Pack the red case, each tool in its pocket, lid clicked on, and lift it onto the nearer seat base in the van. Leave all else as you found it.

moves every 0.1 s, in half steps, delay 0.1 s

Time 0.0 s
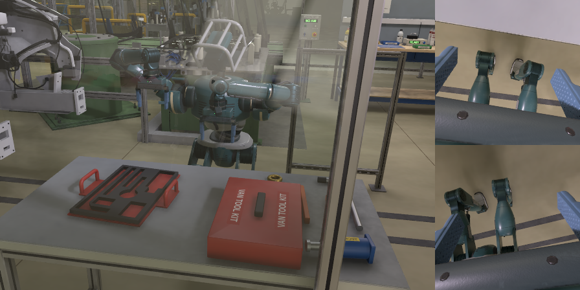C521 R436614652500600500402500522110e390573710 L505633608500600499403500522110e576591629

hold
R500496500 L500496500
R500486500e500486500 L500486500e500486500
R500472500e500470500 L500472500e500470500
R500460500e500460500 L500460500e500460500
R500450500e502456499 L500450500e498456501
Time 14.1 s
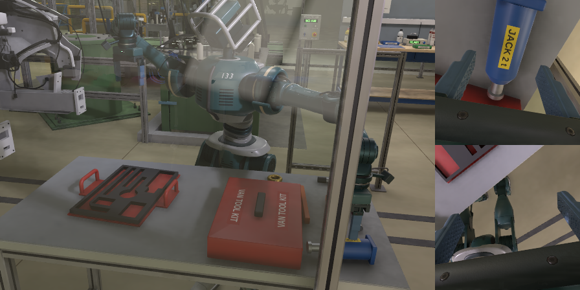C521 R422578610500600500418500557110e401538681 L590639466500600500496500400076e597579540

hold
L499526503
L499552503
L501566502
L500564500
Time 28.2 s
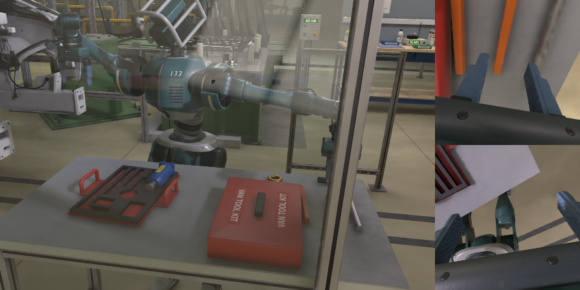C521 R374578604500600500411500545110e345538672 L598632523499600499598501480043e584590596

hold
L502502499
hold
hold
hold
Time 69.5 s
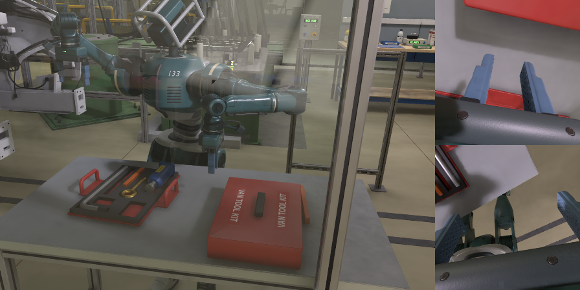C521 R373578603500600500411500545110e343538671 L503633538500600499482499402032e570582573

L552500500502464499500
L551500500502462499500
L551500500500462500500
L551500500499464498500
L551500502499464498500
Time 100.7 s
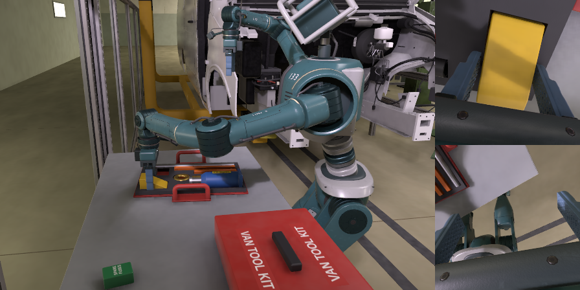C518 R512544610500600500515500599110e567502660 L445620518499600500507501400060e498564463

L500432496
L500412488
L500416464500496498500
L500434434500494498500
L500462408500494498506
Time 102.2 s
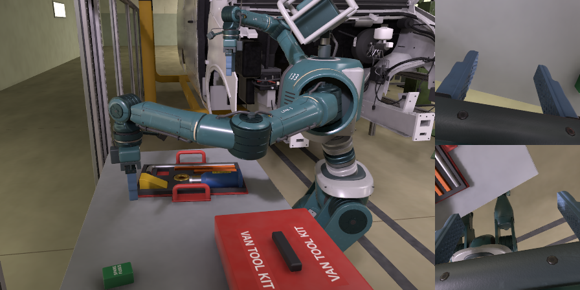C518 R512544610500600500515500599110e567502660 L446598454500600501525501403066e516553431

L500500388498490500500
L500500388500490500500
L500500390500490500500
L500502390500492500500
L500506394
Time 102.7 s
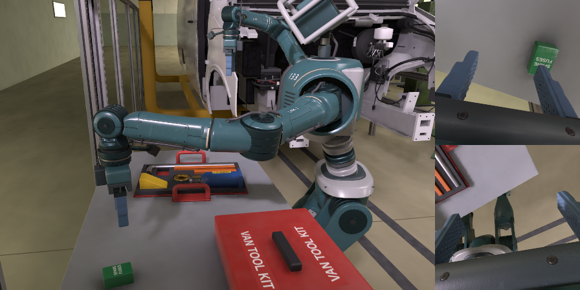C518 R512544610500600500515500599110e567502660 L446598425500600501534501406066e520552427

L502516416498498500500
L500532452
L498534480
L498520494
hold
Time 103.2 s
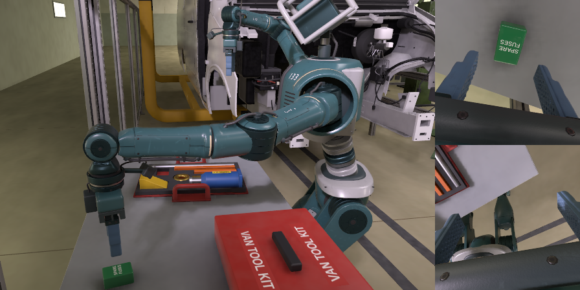C518 R512544610500600500515500599110e567502660 L446604409501600501535501406066e518552429

hold
hold
L502524498
L504550498
L504564498
L502564500
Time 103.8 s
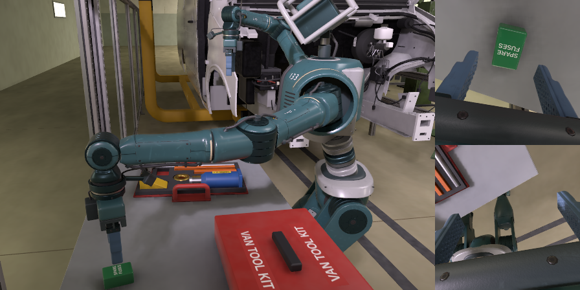C518 R512544610500600500515500599110e567502660 L446610409501600500535500406066e519555429

L500556500
L500544500
L500524500498500500500
L500508500
hold
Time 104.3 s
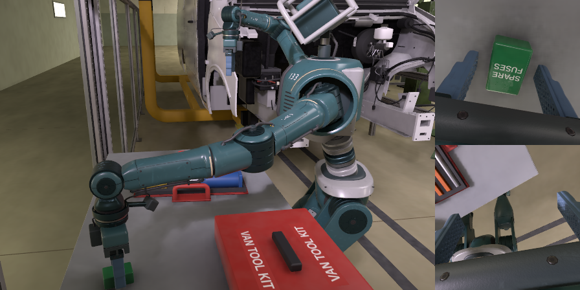C518 R512544610500600500515500599110e567502660 L447622409501600500535500406066e518559430

L502500500500500500464
hold
hold
hold
hold
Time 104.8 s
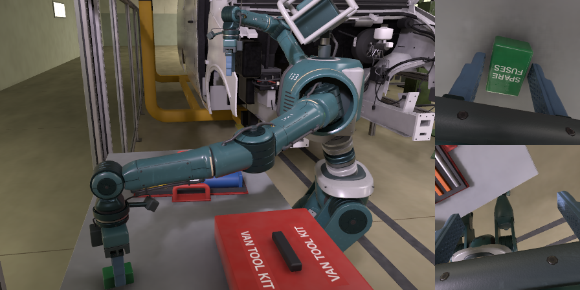C518 R512544610500600500515500599110e567502660 L447623409500600500535500406047e519560430

hold
hold
hold
L498472500
L498442500
L500412504
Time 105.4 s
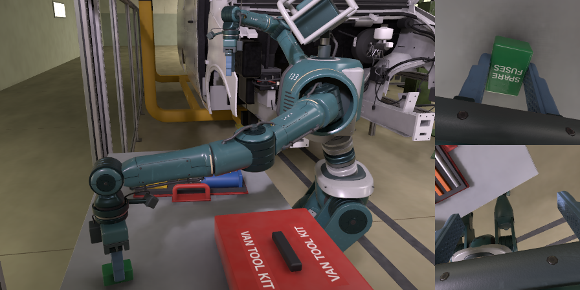C518 R512544610500600500515500599110e567502660 L447619409500600500535500406039e519559429

L500400514500502500500
L500406538500512500500
L502424566502522500500
L502452582502530498500
L502478586500534498500e500492498
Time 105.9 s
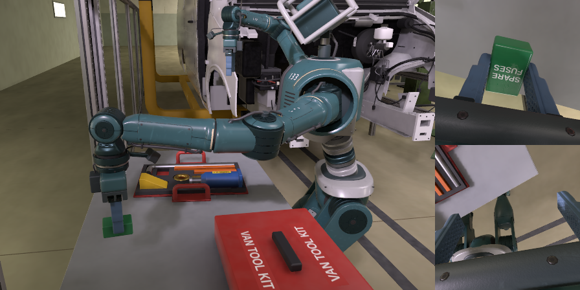C518 R512544610500600500515500599110e567502660 L447596419500600500525500403039e521551426

L502496588500538500500e500494498
L504500586502538500500
L502500586502538500500
L502500586502538500500
L502502584502538498500
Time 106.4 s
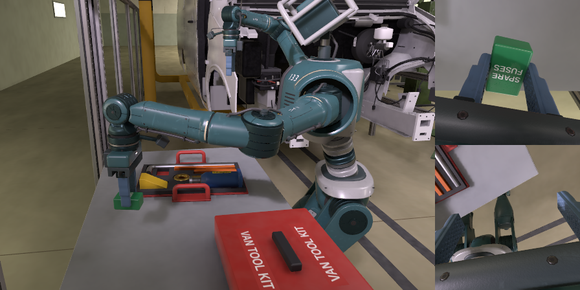C518 R512544610500600500515500599110e567503660 L448595442500600499490499400039e521550426

L502500582502538498500
L502500584500538500500
L504500584500538500500
L504500584502538500500
L502500584502538500500
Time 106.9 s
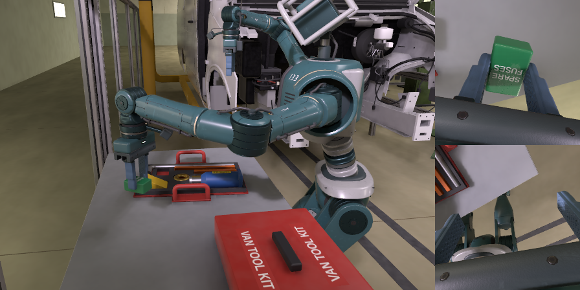C518 R512544610500600500515500599110e567503660 L448595464500600500456500410039e516551431

L502500584500538500500
L502500584500538500500
L502500584502538500500
L502500584502538500500
L502500584500538500500
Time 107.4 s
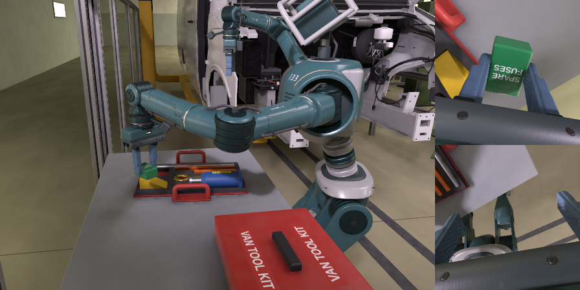C518 R512544610500600500515500599110e567503660 L449595487500600500428500431039e508552440

L502500584500538500500
L502500584502538500500
L502500582502538500500
L502498582500538500500
L502498584500538500500
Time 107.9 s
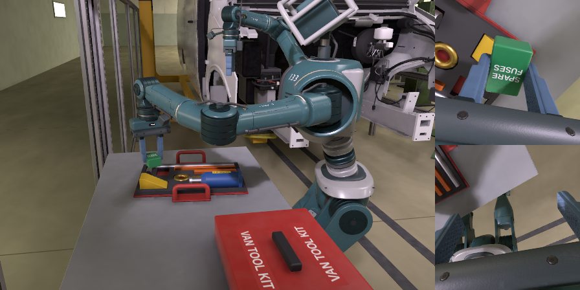C518 R512544610500600500515500599110e567503660 L450595509501600500408501461039e500552453

L502500590502538500500
L502502596502536500500
L504506602500528502500
L504516602500518502500
L504542584500510500500
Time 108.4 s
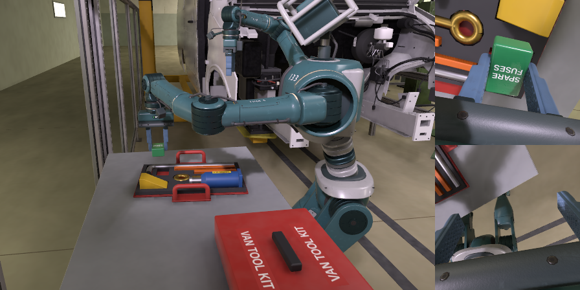C518 R512544610500600500515500599110e567503660 L451596535500600500400500490039e494552472

L502566560
L500570532
L500556512
L500532502
hold
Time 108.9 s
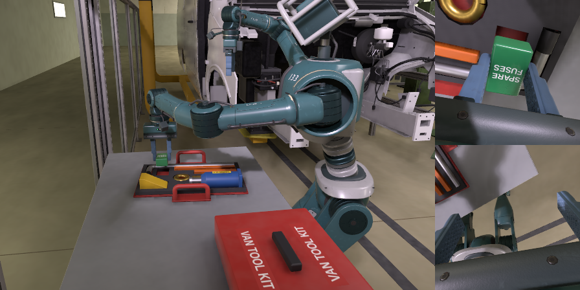C518 R512544610500600500515500599110e567503660 L451610546501600500400501493039e493558484

hold
hold
L502508498500500502500
L502516500500502502500
L502524500
L500528500
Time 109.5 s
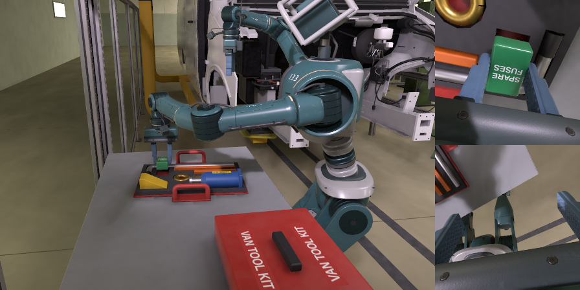C518 R512544610500600500515500599110e567503660 L451613546500600500400500494039e493559483

L500524500
L500518500
L500518500
L500518500
L500514500
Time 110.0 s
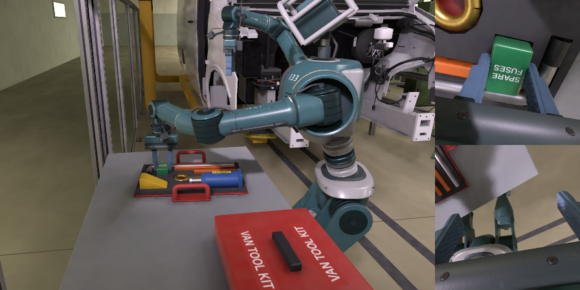C518 R512544610500600500515500599110e567503660 L451619546500600500400500494039e494562484

L500508500
hold
hold
L500502500500500500510
L500502500500500500508
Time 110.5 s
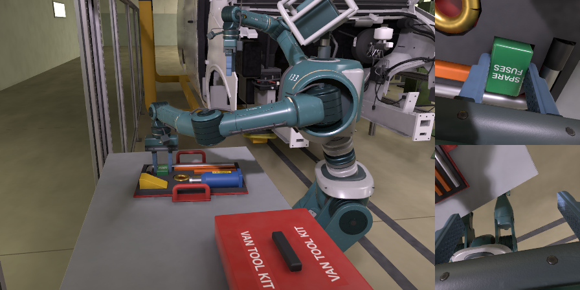C518 R512544610500600500515500599110e567503660 L451621546500600500400500494040e494563484

hold
hold
L500486500
L500458500
L500428496
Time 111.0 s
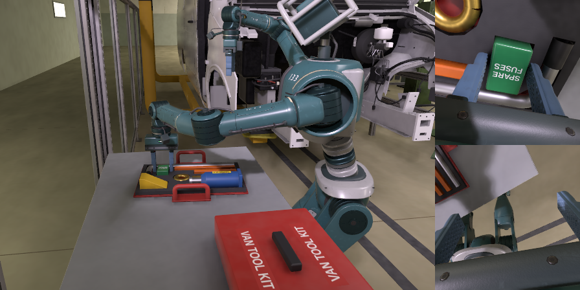C518 R512544610500600500515500599110e567503660 L451619546500600500400500494047e494563484

L504410490
L512412470
L524430442
L534456416500498498503
L542480402
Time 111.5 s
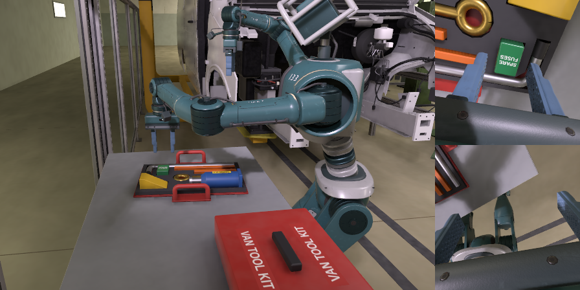C518 R512544610500600500515500599110e567503660 L455598537499600500400499494047e493553475

L544496396498498498500
L546502394498498498500
L546502394500498498500
L546502394500498498500
L546502394500498498500
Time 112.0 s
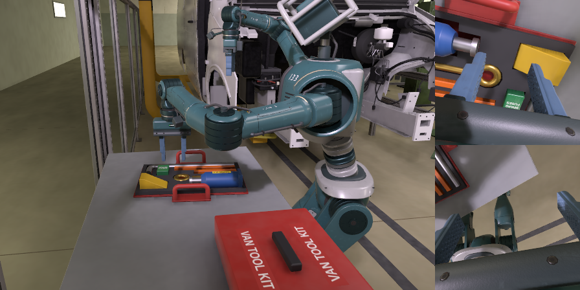C518 R512544610500600500515500599110e567503660 L466597509499600500400499492050e503554448

L548502394500496498500
L548500396
L550500398
L554502398500498500500
L556502398
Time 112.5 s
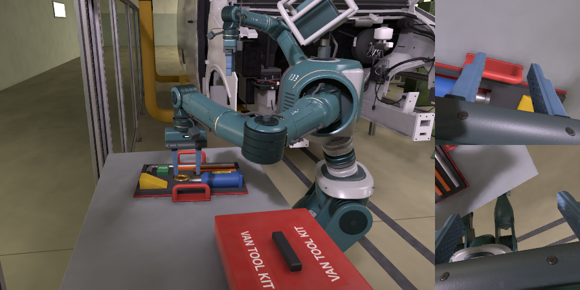C518 R512544610500600500515500599110e567503660 L479597482500600500401500490050e523553425

L558500400498498498500
L560498404498498498500
L560498406500498500500
L564500406500496500500
L566500408
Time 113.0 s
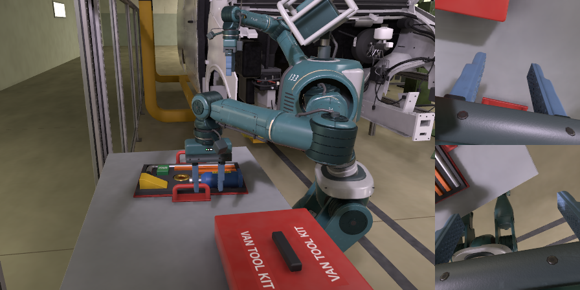C518 R512544610500600500515500599110e567503660 L495597455499600500401499488050e552548411

L568500408500498498500e614484494
L570500410500498498500
L572500412
L574500414500498500500
L574498416500498500500
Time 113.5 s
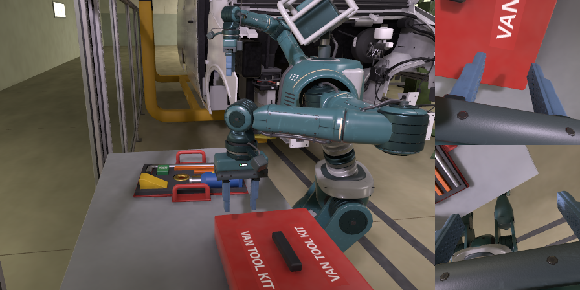C518 R512544610500600500515500599110e567503660 L514597431500600500401500486050e583543410

L574498418
L572500422e578498532
L562500436498498498500e562500528
L546500454e540500520
L526500472
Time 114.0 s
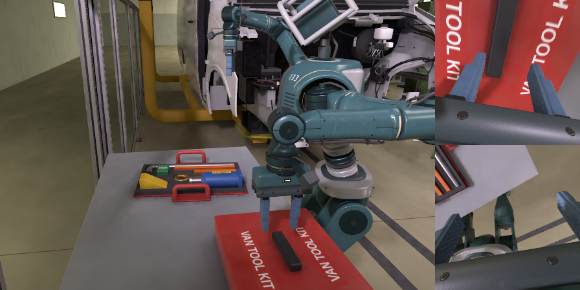C518 R512544610500600500515500599110e567503660 L532597412500600500401500484050e606541418

L510500488500500500500
hold
hold
L500516502
L502534504
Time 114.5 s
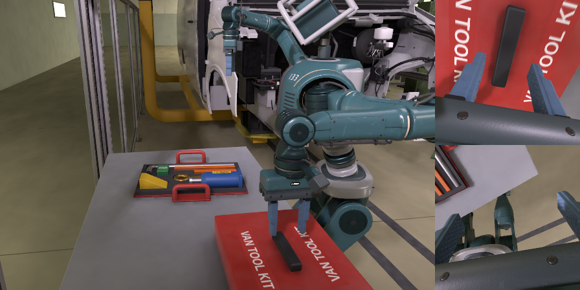C518 R512544610500600500515500599110e567503660 L534597409500600500401500484050e609541420

L502546504
L502546502
L500540502
L500530500e498508498
L500516500
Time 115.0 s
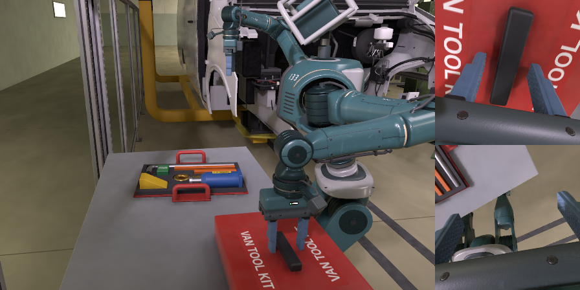C518 R512544610500600500515500599110e567503660 L534608410500600500401500484050e608541419

hold
hold
L500498500500500500460
L500500500500500500460
L500500500500500500460
L500500500500500500464
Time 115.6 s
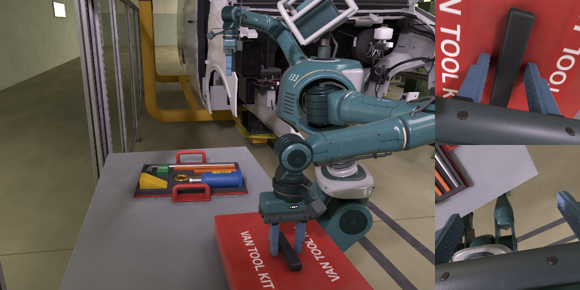C518 R512544610500600500515500599110e567503660 L534609410500600500401500484036e608542419

hold
hold
hold
hold
L500472500
L498440500
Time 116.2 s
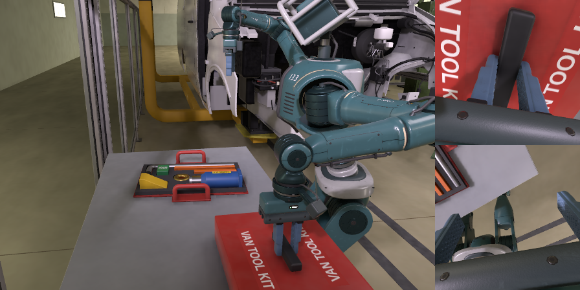C518 R512544610500600500515500599110e567503660 L534609410500600500401500484024e608542419

L492412506500498500500e500494500
L484400516500496500500e488496494
L462414536500490500500
L440440556500482500500
L424470572500474500500
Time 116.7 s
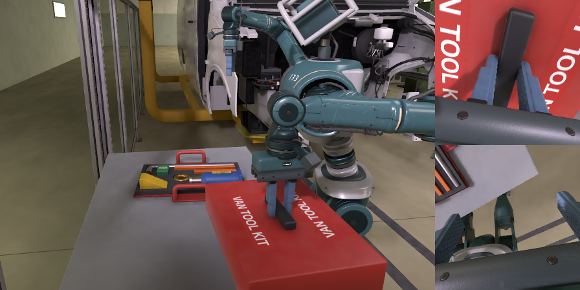C518 R512544610500600500515500599110e567503660 L529587415500600500402500478024e605540418

L418490578500468500500
L416498578500466500500
L418498578500464500500
L420498582500464502500
L424500586500464502500
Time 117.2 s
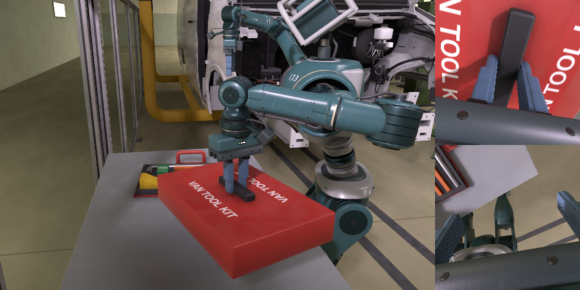C518 R512544610500600500515500599110e567503660 L507585436501600500414500449024e579540410

L430500588500464502500
L434498592500462500500
L440498598500462500500
Re498500500 L448498602500464500500e388526536
L456498604500464502500e396518544
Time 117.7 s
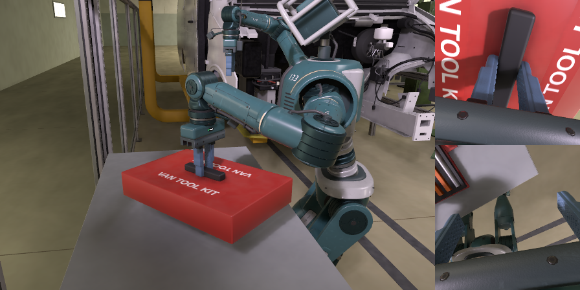C518 R512544610500600500515500599110e567503660 L490585461501600499437500422024e547549412

L462496606500464502500e400514552
L470500610500464500500e404512560
L476498612500464500500e414498560
L484498612500464502500e422482564
L488496612500462502500e428474568
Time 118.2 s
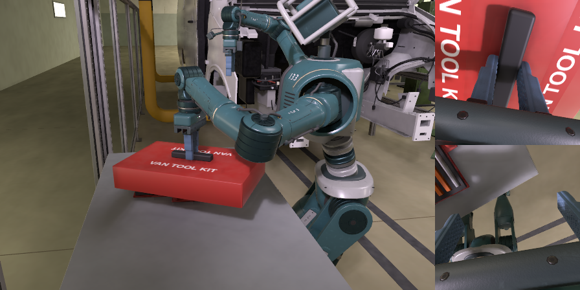C518 R512544610500600500515500599110e567503660 L481585490501600499468499405024e520552427

Re500500502 L490496614500462500500e434466574
L490498614500464500500e438472580
L488498612500470500500e442482590
L488500612502474500500
L490506608502482502500
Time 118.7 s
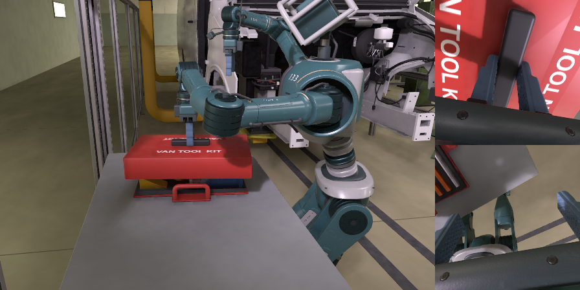C518 R512544610500600500515500599110e567503660 L478585520501600499500499400024e502546448

L492518598500490502500
L496534564
L498540528
L498528506
hold
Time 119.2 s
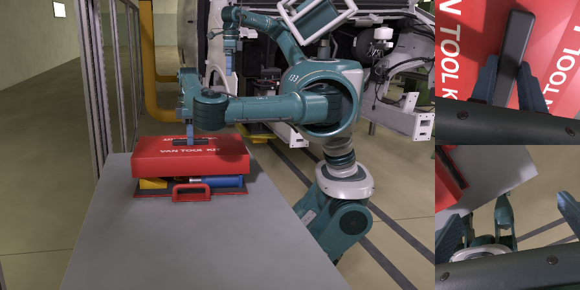C518 R512544610500600500515500599110e567503660 L477592538501600499507499400024e495548466

L500498500
hold
hold
hold
L500506500502500500500
L500514502
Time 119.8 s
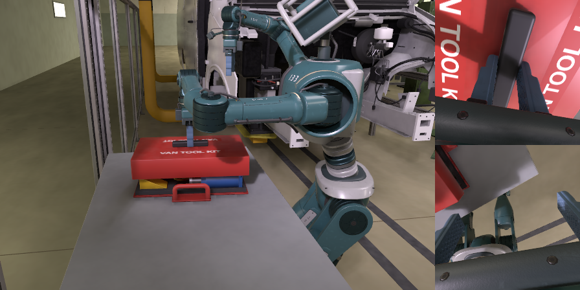C518 R512544610500600500515500599110e567503660 L476593538500600499507499400024e495549466

L500524500
L502532500
L502534500
L500530500500500502500
L500524500
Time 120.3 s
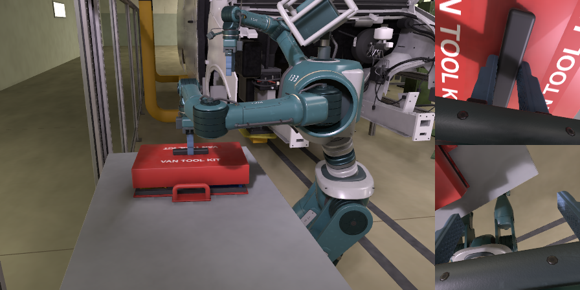C518 R512544610500600500515500599110e567503660 L477601538500600500507500400024e495552465

L500518500
L502514500
L502514498
L500514498
L500510500
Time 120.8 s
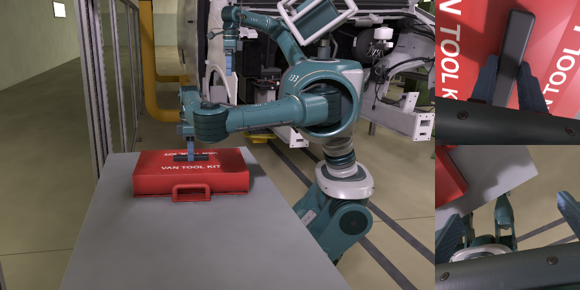C518 R512544610500600500515500599110e567503660 L477606538500600500507500400024e496555465

hold
hold
hold
R500500500500500500481 L500510500
R500500500500500500461 L500520500
L500530500
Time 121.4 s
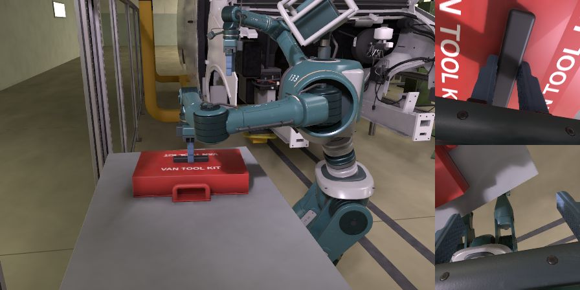C518 R512544610500600500515500599104e567503660 L477607538500600501507501400024e496556465

L500538500
L502540500
hold
hold
hold
hold
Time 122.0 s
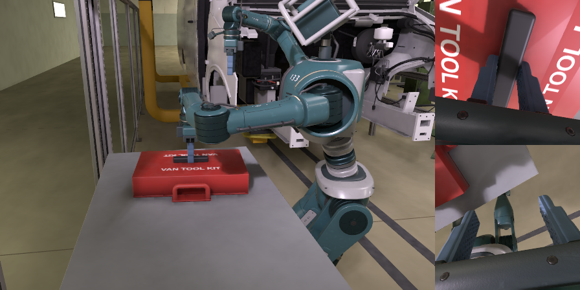C518 R512544610500600500515500599071e567503660 L476607538499600500507501400024e496556465

hold
R492500502
R490500502
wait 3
R496502500500500500481 L502524500
R496502500500500500461 L502510500
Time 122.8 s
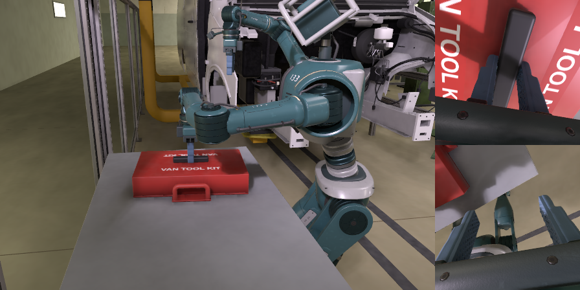C518 R512543610500600500515500599071e566503660 L476607538499600500507501400024e496556465

L502502500
L502494500
L502492500
hold
hold
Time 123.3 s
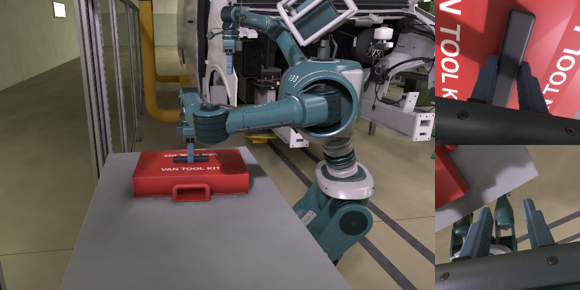C518 R511544610500600500515500599032e567503660 L476607538499600500507501400024e496556465

hold
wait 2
R506502500
R508502500
hold
hold
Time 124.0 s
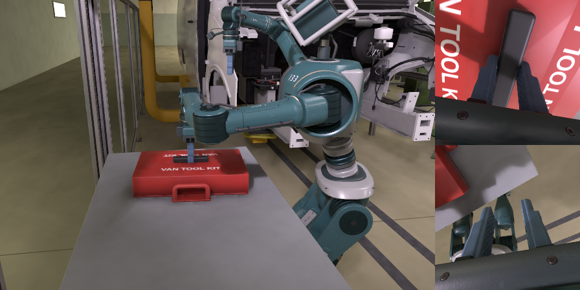C518 R512544610500600500515500599032e567504660 L476607538499600500507501400024e496556465

hold
L500498500500500498510
L500500500500500498508
hold
L502504498
hold
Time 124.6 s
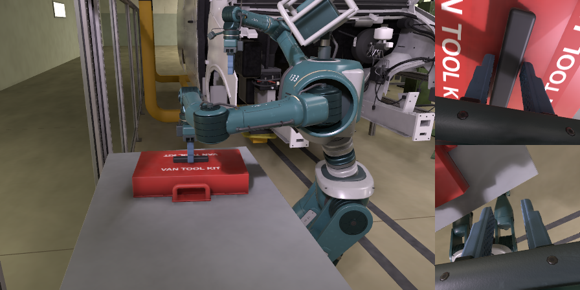C518 R512544610500600500515500599032e567503660 L476607538499600501507501400032e496556465

hold
hold
hold
R500496500e500492500 L500498500e500492502
R500484500e500480500 L500486500e500482502
R500468500e500466500 L500468500e500468502
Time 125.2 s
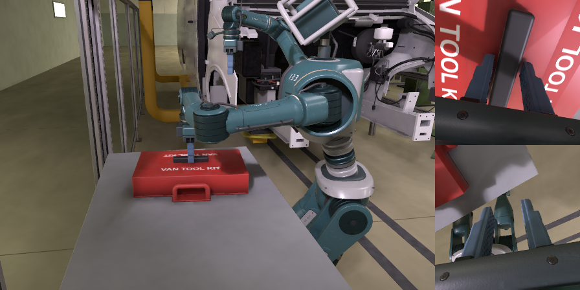C518 R512543610500600500515500599032e567503660 L477606538500600500507500400032e496555465

R500456500e498458498 L500456500e500456502
R500446498e498454498 L500446500e498450502
R500448500e498454498 L500448500e500452502
R500452500e500454498 L500450500e500454502
R500456500e500456498 L500456500e500456502
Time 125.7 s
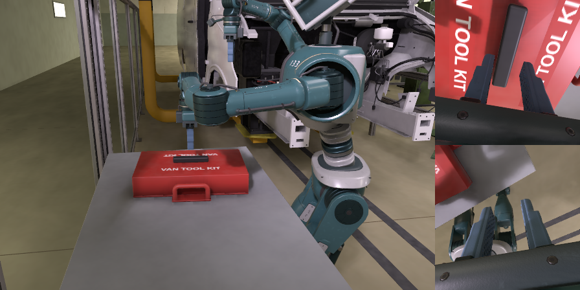C518 R512530610500600500515500599032e567492660 L477594538500600500507500400032e496544465

R500460500e500458500 L500460500e500460502
R500460500e500458500 L500462500e500460502
R500466500e500460502 L500466500e500460500
R500478500e500470502 L500478500e500470500
hold
